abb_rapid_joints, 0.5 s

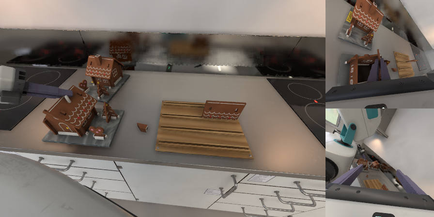R joints 19 50 60 132 -40 88 -21, 233 -239 414, 36 93 -7, 88 -32 35, 128. L joints 79 126 -88 107 -36 49 -7, 349 524 140, 72 -37 -59, 24 -67 71, 7. Torso joints 390. Base. Head 25 44. Camera 144 35 455, 64 31 -70, 43 -90 0
T_ROB_R: MoveAbsJ [19.0,49.6,60.5,132.5,-40.3,87.9,-20.9], vmax, fine, tool0;
T_ROB_R: g_MoveTo 128.0;
T_ROB_L: MoveAbsJ [78.6,125.6,-88.3,107.2,-36.5,49.5,-7.3], vmax, fine, tool0;
T_ROB_L: g_MoveTo 6.8;
Set_torso [390.3];
Set_base [0.0,0.0,0.0];
Set_head [25.4,44.5];

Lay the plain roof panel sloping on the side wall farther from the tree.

T_ROB_R: MoveAbsJ [19.0,49.6,60.6,132.5,-40.2,87.9,-20.9], vmax, fine, tool0;
T_ROB_L: MoveAbsJ [78.6,126.7,-87.6,107.0,-36.1,50.9,-7.6], vmax, fine, tool0;
T_ROB_L: g_MoveTo 16.8;
Set_base [-0.2,0.0,0.0];
Set_head [25.3,44.4];
